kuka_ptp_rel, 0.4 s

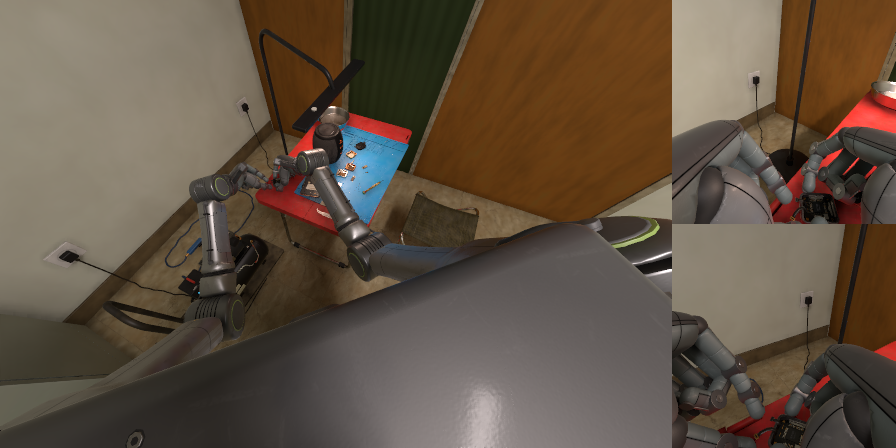R joints 31 -7 79 14 -63 23, 743 0 4, 3 55 -84, 100 -4 1, 18, tips 21 31 129, 20 79 130, 8 54 74, -12 51 67, -26 50 61. L joints 27 -5 88 16 -66 30, 731 31 29, 8 -61 -78, -99 -14 0, 9, tips 17 -36 148, 18 -74 149, 7 -52 89, -12 -47 79, -26 -46 71. Torso joints 380. Camera 119 -23 654, 49 -18 -85, -33 -94 0

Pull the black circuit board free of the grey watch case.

R: GRIP(3.0)
L: PTP_REL {A1 -0.27, A2 -0.31, A3 -0.86, A4 -0.13, A5 1.04, A6 -0.43}
L: GRIP(9.2)
